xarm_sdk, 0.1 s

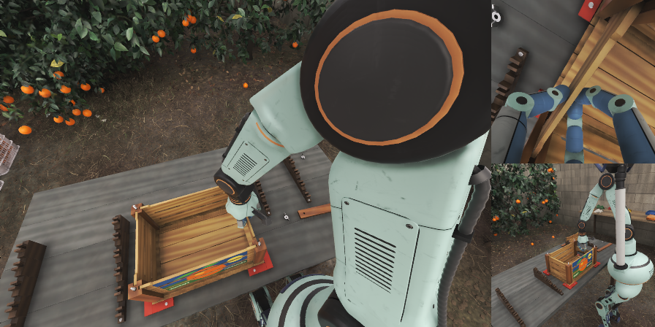R 284 107 111, -1 -9 -100, 0 100 -9, 3, tips 0 -12 147, 7 5 145, -5 5 146. Base. Head -18 52. Camera 44 186 721, 59 -20 -79, -32 -95 0
arm.set_servo_cartesian([284.4, 107.0, 111.1, -174.7, -0.8, 179.9])
arm.set_gripper_position(16)
arm.move_thumb(0.0, -12.5, 146.7)
arm.move_index(6.5, 5.2, 144.9)
arm.move_middle(-4.8, 5.2, 145.7)
base.move(0.0, 0.0, 0.0)
head.move(-18.5, 51.9)

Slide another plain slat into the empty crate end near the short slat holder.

arm.set_servo_cartesian([284.3, 107.1, 79.5, -174.8, -0.6, 179.9])
arm.set_gripper_position(0)
arm.move_thumb(0.0, 1.2, 139.0)
arm.move_index(-6.1, -3.7, 136.6)
arm.move_middle(9.1, -4.9, 135.7)
base.move(-0.1, 0.2, 0.0)
head.move(-18.4, 51.9)
